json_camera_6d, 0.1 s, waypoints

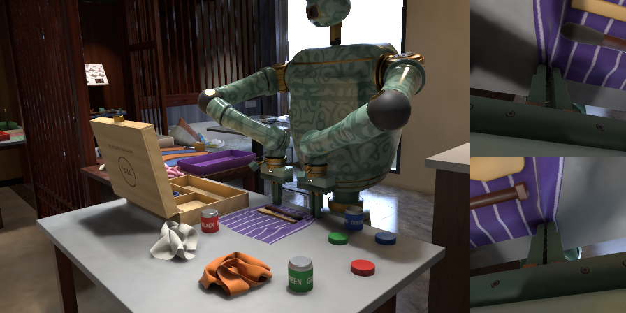R 142 149 1312, 4 98 21, -62 -14 78, 2. L 245 171 1184, 5 98 20, -62 -13 78, 7. Base. Camera 437, -5 -98 -21
{"right": {"position": [0.142, 0.149, 1.312], "rotation": [-0.787, 0.162, -0.595, -0.615, -0.136, 0.776], "gripper": 0.002}, "left": {"position": [0.245, 0.171, 1.184], "rotation": [-0.784, 0.157, -0.600, -0.619, -0.127, 0.775], "gripper": 0.007}, "base": [0.000, 0.000, 0.000]}

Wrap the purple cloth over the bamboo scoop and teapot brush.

{"right": {"position": [0.142, 0.151, 1.312], "rotation": [-0.787, 0.167, -0.594, -0.615, -0.134, 0.777], "gripper": 0.004}, "left": {"position": [0.245, 0.173, 1.184], "rotation": [-0.782, 0.162, -0.602, -0.622, -0.139, 0.771], "gripper": 0.005}, "base": [0.000, 0.000, 0.000]}
